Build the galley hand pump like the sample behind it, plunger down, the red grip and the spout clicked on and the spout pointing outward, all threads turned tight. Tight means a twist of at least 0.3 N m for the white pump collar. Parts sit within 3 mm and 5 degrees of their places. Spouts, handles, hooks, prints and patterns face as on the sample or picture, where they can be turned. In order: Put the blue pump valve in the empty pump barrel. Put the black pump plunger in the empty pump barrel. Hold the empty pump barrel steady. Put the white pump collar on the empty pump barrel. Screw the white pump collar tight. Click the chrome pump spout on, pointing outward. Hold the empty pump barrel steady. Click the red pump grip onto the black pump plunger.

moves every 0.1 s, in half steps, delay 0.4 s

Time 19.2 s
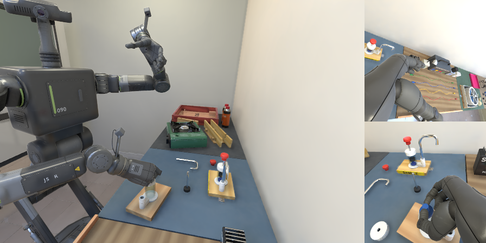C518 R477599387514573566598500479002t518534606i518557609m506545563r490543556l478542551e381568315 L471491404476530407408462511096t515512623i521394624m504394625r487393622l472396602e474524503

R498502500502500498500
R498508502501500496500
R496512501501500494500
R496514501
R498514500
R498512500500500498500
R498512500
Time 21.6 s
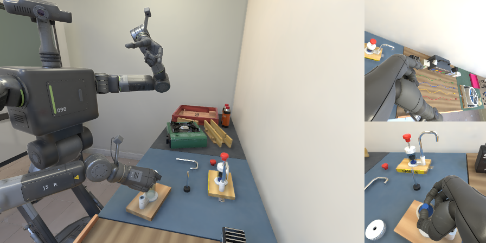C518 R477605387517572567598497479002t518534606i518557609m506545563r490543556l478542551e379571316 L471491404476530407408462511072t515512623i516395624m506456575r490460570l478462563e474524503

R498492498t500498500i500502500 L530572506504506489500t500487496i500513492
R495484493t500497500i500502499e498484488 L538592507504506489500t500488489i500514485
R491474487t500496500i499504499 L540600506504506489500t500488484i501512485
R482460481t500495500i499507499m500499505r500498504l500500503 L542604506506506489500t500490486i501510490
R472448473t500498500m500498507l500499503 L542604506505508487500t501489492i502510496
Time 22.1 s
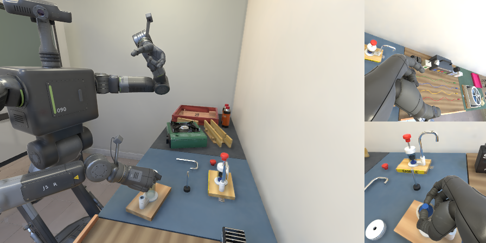C518 R477605387517572567598497479004t518533607i518558609m506545563r490543556l478542551e379571316 L474498404476531408407464512051t515499624i515409624m506456574r490460567l479461559e474528505

R460438465m500498508r500498507l501498506 L540602506505508487500t501489497i501509499
R450434463i500501500m500500506r500500504l500499504 L540604506505506487500t502490499i501505500
R445432462m500501505r500500502l500500503 L542604508505506487500t501492499i500505500e470538533
R446434464r500500502l500500502 L544604507505508487500t500501499i501504498m500500499r500500499e473534528
R457446470 L544604507506508489500t499507500i500501500m501500500e476532521
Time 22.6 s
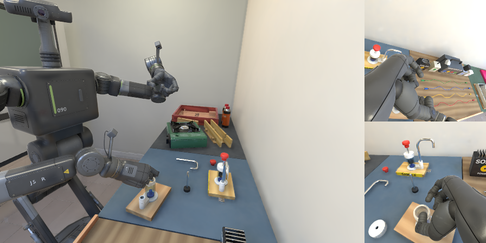C518 R473596382517572567598497478012t518528606i517566608m506543568r490541559l478541554e376566312 L484524406473538411405473517024t516481607i517428608m506456574r490460566l479461559e468544516

R469462478r500500502 L542606506504506489500t500502500i500501500m500500501e478534513
R483478487r500500502l500500501 L542604506504506487500t500497500m500500501
L542604508505506487500t500496500
R498496500 L544604507505506487500t500496500
Rr500499501l501499501 L544604506506506489500t501492497i502509496m500500498r500500499l500500499
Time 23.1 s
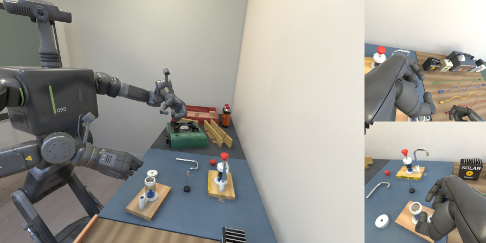C518 R461582374517572567598496478012t518528606i517566608m506544574r490541564l478540558e364555304 L495550407472545415404482522018t517478606i518434607m507457574r490460566l479461559e461554523

L542606506506506489500t500498500i500501500m500500499r499500500l500500501
L542604506505508487500t500501501i500498501m500499500
L542600506505506487500t500503502i499495502m500500501r500500501l500500501
L540596506506506489500
L532578506504504489500
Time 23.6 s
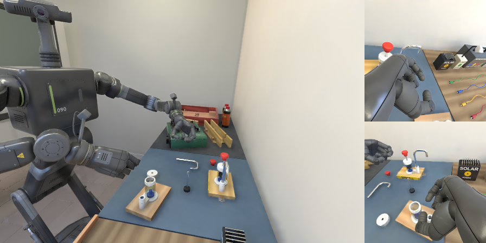C518 R460580373517572567598497479012t518528606i518566608m506544574r490540566l478539559e362553302 L506577409472551419404491527008t517470605i518438606m506457574r490460565l479461559e457562523

L521554504502504491500
L511528502
hold
L500500502
hold
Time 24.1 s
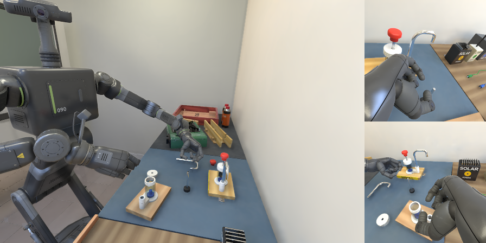C518 R460580373517572567598497479012t518528606i518566608m506544574r490540566l479539560e362553302 L516601411473557422405499532012t517472607i518434608m506457574r490460566l479461560e456569517

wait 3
L496496501
R500500502 L496494501
hold
hold
R498498500
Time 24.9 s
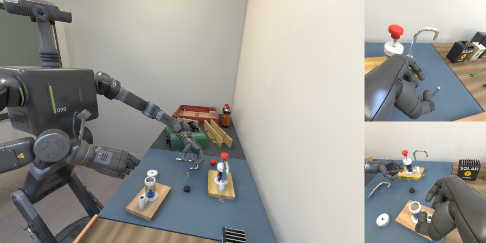C518 R460580373517572567598497479012t518528606i518566608m506544574r490540566l479539560e362553302 L517603411473558423406500533012t517472607i518434608m506457574r490460566l479461560e456571515

hold
L498500500
L497504495e504496497
L493508487
L491516477
R498498500 L488522470
L487526466502500500500
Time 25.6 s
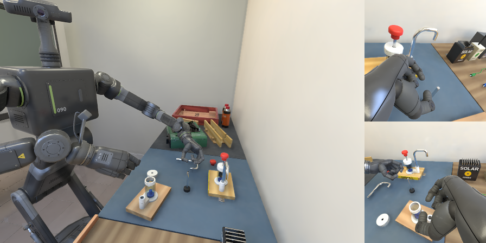C518 R460580373517572567598497479012t518528606i518566608m506544574r490540566l479539560e362553303 L517603411473558423406500533012t517472607i518434608m506457574r490460566l479461560e456571516

L488522470
L491518475
L492514481
L493508487
L497504495
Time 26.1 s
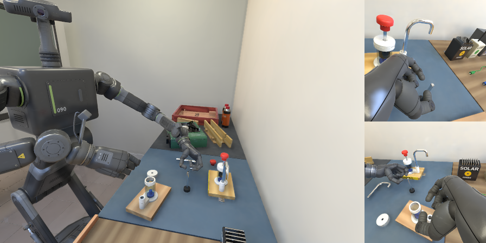C518 R460580373517572567598497479012t518528606i518566608m506544574r490540566l479539560e362553303 L515609404473558423406500533012t517472607i518434608m506457574r490460566l479461560e457572511

L498500498
hold
hold
hold
Lt500496500i500504500
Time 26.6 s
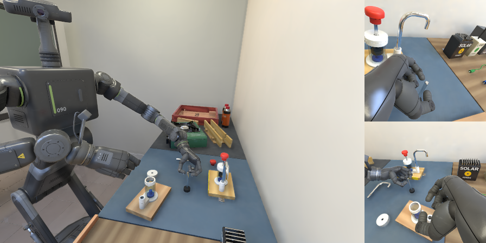C518 R460580373517572567598497479012t518528606i518566608m506544574r490540566l479539560e362553303 L514611400473558423406500533012t517472607i518434608m506457574r490460566l479461560e457575508

Lt500495499i500505500
hold
Lt500497500i501505500
Li501505500
Li501505500
Lt500498500i500505500
Lt500497500i500505500
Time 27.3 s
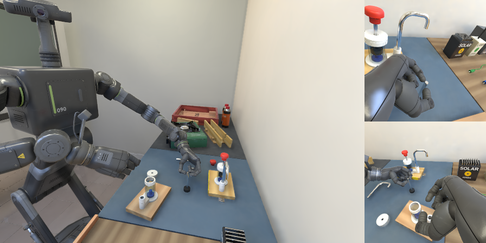C518 R460580373517572567598497479012t518528606i518566608m506544574r490540566l479539560e362553303 L513611400473558423406500533005t517468606i518439608m506457574r490460566l479461560e457575508

Lt500497500i500505500
Lt500500499i500501499
Lt501498497i501503497m500500498r500500498l500499498
Lt501495496i501505496m500500497r500500497l501500497
Lm500500497
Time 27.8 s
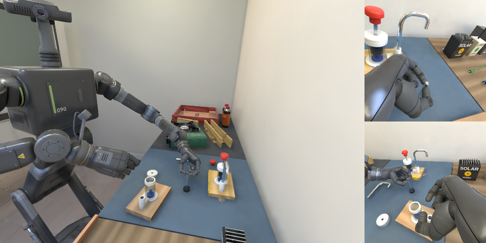C518 R460580373517572567598497479012t518528606i518566608m506544574r490540566l479539560e362553303 L513611400473558423406500533000t517465607i519445609m506457574r490460566l479461560e457575508

L498492500t500494498i501506498m500500497r500500497l501499497
L496484501m500500497r500500497l501500497
L491468498i501506497m500500497
L478452494m500500497r500500497l500500498
L456436484m500500497l500500498
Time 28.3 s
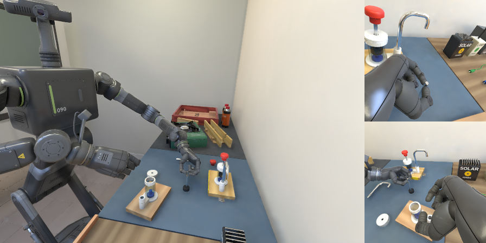C518 R460580373517572567598497479012t518528606i518566608m506544574r490540566l479539560e362553303 L514611400473558423406500533000t518465605i519446607m506457571r490460564l479461557e457575508

L436426474500502500500
L418422467m500500497r500499497l500499498
L411424465
L409426463
L409432465t501494498m500499498r499499499l500499499
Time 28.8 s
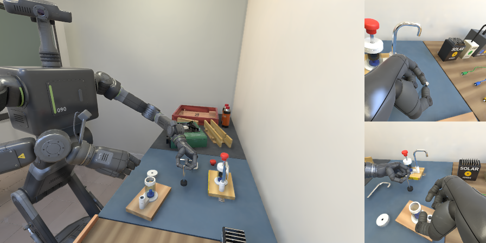C518 R460580373517572567598497479012t518528606i518566608m506544574r490540566l479539560e362553303 L508601398473558423406500533000t517465606i519447608m507456567r491460559l479460554e457573510

L416450468
L427474472
L442494477500502500500r500498499
L460504485
L480506494
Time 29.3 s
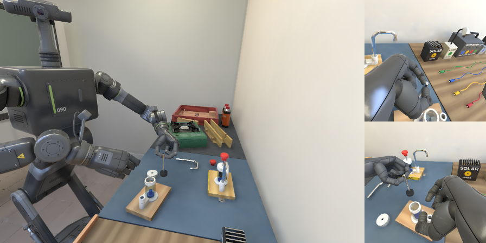C518 R460580373517572567598497479012t518528606i518566608m506544574r490540566l479539560e362553303 L487584389473558423406500533000t517464606i519447608m507456563r490459557l479459551e455576508

hold
hold
hold
hold
hold
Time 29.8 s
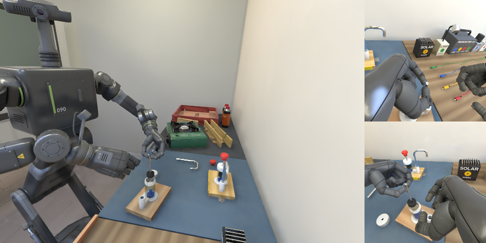C518 R460580373517572567598497479012t518528606i518566608m506544574r490540566l479539560e362553303 L476583385473558424406500534000t517464606i519447608m507455563r490457556l478459551e453581504

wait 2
L500502502498500500500
L498504502494500501500
L498508502493500504500
L498506502493500504500e496504509
Le499500506
L498500500
hold
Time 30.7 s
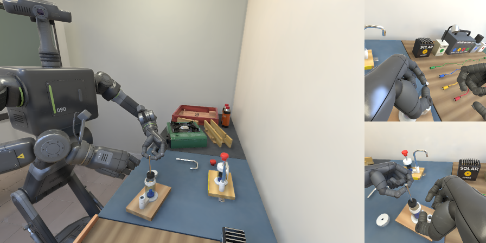C518 R460580373517572567598497479012t518528606i518566608m506544574r490540566l479539560e362553303 L476584385472557422406500534000t517464606i519447608m507455563r490457556l478459551e452581504

hold
hold
L500500502
L500502500
L498508500
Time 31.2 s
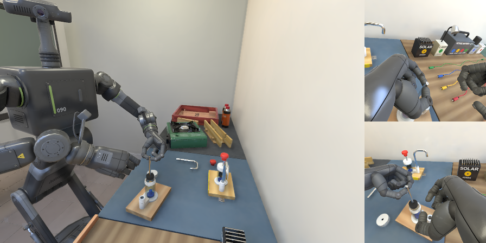C518 R460580373517572567598497479012t518528606i518566608m506544574r490540566l479539560e362553302 L476585384471554421406500534000t517464606i519447608m507455563r490457556l478459551e451582505

L498510500
L498512502
L500510502
L500508502
hold
L498502500
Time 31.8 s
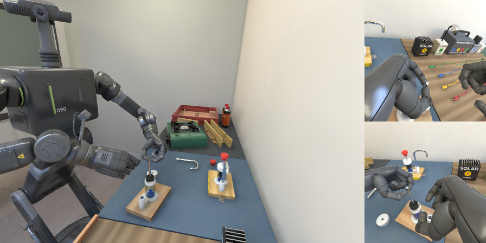C518 R460580373517572567598497479012t518528606i518566608m506544574r490540566l479539560e362553302 L476586384471554421406500534000t517464606i519447608m507455563r490457556l478459551e451583505

hold
hold
hold
L500502502
L500506502
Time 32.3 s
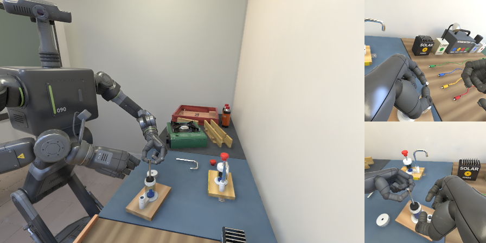C518 R460580373517572567598497479012t518528606i518566608m506544574r490540566l479539560e362553302 L476588384471554421406500534000t517464606i519447608m507455563r490457556l478459551e450583505

L498514502
L498518502
L498522500
L500524500
L500526502
L498526502
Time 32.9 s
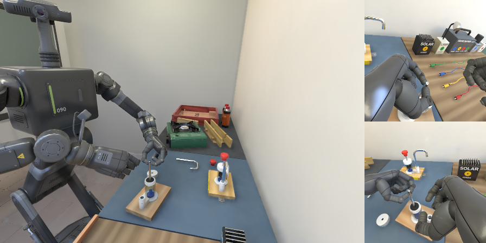C518 R460580373517572567598497479012t518528606i518566608m506544574r490540566l479539560e362553302 L476590384471554421406500534000t517464606i519447608m507455563r490457556l478459551e450584505

L498524502
L500522500
L500518502
L498512502
hold
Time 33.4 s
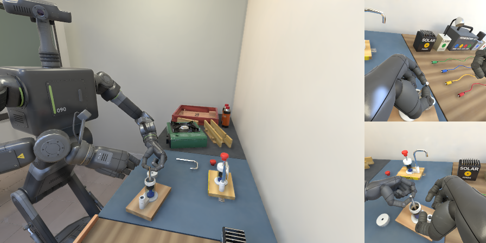C518 R460580373517572567598497479012t518528606i518566608m506544574r490540566l479539560e362553302 L476596384471554421406500534000t517464606i519447608m507455563r490457556l478459551e447586506

L500504502t501495498i501506496
hold
hold
hold
Rt500500501i500501502
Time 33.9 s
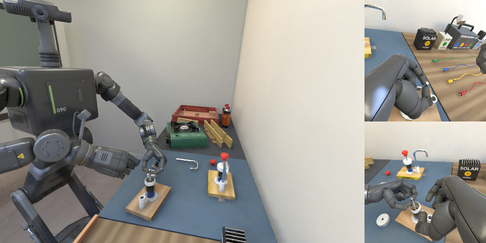C518 R460580373517572567598497479012t518528606i518566608m506544574r490540566l479539560e362553302 L476599384471554421406500534000t517464606i519447608m507455563r490457556l478459551e446587506

Rt500494509i498509511
Rt500480517i497523517
Rt499468516i498532514
Rt499468508i500526505
Rt498478500i501515499
Rt498489498i501507498
hold
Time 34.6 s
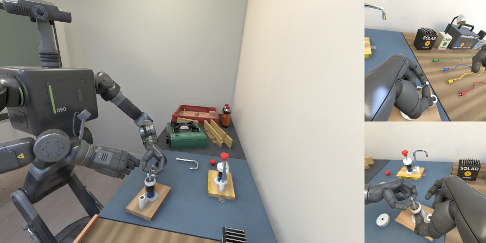C518 R460580373517572567598497479032t518516620i515582623m506544574r490540566l479539560e362553302 L476599384471554421406500534000t518465606i519447608m507455563r490457556l478459551e446587506

hold
Ri500501500
R502504500502500500500t500511502i499489502 Lt501497499i501504498
R503518495504502499500t500516502i499483502 Lt500499500i500501500
R506538491508506498500t500516501i500484501 L500500502500500500500t500501500i500499500
R509562484512510498500t500512500i500489500 L498498502t500502500i500498500
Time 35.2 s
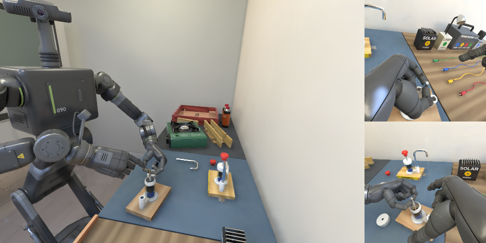C518 R460580373517572567598497479072t515488623i516605624m506544574r490540566l479539560e362553302 L476599384471554421406500534000t518465606i519447608m507455563r490457556l478459551e446587506

R514582479516512497500t500510500i500490500 L501492506t500502500i500498500
R516592476518514496500t500504500i500496500 L502486512t500503500i500497500
R515594475520514496500t500508500i500492500m500500498r500500498l500501498 L507478523t499507501i498490500m500501504r500501502l500501502
R515590475518514496500t500503500i500498500m500500501r499500500l500501500 L509474533502502498500t498512500i498485499m500501506r500502506l500502505
R514578479514512497500t500503500i500496500m500499500 L509478543509504494500t497514502i497482499r500501504l500501504e522460538
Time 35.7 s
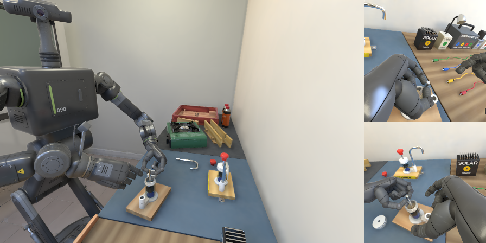C518 R462589370521568571597497474044t515506624i515586625m506544574r490540566l479539560e360556303 L476600384471554421406500534001t518466606i519445608m507455563r490457556l478459551e446587506

R509558486510508498500t500499500i500501500m500500501r500500501l500500501 L504492550520508488500t497515508i498482505m500500506r500503504
R506534491508506498500t500500499 L497508558531512482500t498516514i498482514m500500506r500502504l500500502
R503514495t500500499 L491524559542518475500t499513514i499490513
Rt500501500 L486534562547520472500t500507507i500496508
L486538562549520470500t500502502i500498503r500500502l501500502
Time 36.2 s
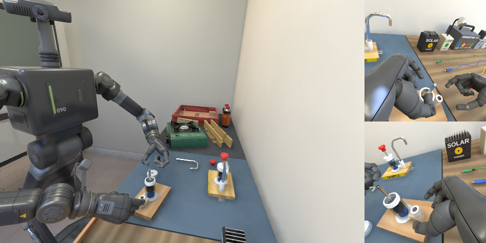C518 R466611365530556577593499464033t515513625i515579626m506543574r490540566l479540560e358566308 L478595392472558424407501536023t516480607i517427607m507457568r490459561l478460555e448582512

L484538562549520470500i500498501r500499501
L483538560551520469500r500499501
L483540560551520469500r500499501l500500501
L485538556547518472500
L485534550540516476500
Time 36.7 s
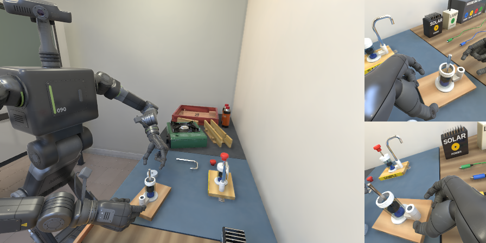C518 R467614364532554578593500462033t515513624i515580626m506544574r490540566l478540560e359567308 L476604408479587455414505550045t515494622i515413622m507457574r490461565l478460558e453571520

L489524537529512482500t499500500l500501501
L493516524518508490500
L496506511509504496500t501500500
hold
hold
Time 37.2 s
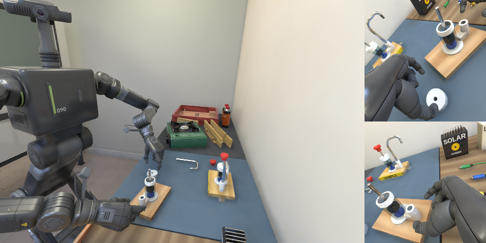C518 R467614364532554578593500462033t515514624i515580626m506544574r490540566l478540560e359567308 L473614423497600493423502564045t515494622i515412622m507457574r490460566l478460559e455568521

hold
Lt498500500
hold
L500500498
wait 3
Lt500501500m500500501
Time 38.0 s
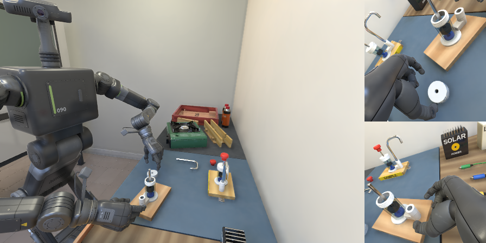C518 R467614364532554578593500462033t515514624i515580626m506544574r490540566l478540560e359567308 L472615425500600500425500566045t514494622i515412622m507457574r490460566l478461560e455567521

Lt502504501i502495502m499499510
Lt502509502i505491503m498489532
Lt502514502i507486502m499460547
Lt502513501i506488501m500447541
Lt500509499i504493499m502449520
Li502497499m501470503
Lm501486499
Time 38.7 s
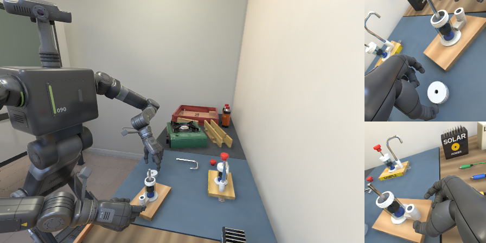C518 R467614364532554578593500462033t515514624i515580626m506544574r490540566l478540560e359567308 L472615425500600500425500566052t515498623i517407624m506456586r490460566l478461560e455568521

Li501497499
hold
hold
hold
hold
